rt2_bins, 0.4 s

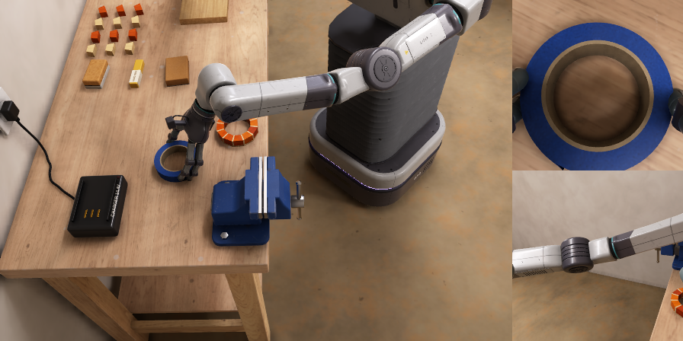R 460 -166 330, 23 97 -7, 96 -24 -12, 126, tips 0 -75 146, 12 74 147, -12 74 147. L 896 -21 23, 55 -20 -81, -34 -94 1, 102, tips 0 60 146, 12 -59 147, -12 -60 147. Camera 1191 672 978, -34 -45 -82, -71 70 -8

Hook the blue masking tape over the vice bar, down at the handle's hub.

0 128 128 128 128 128 128 0 128 128 128 128 128 128 128 128 128 123 138 161 127 127 128 78 128 128 128 128 128 128 128 128 128
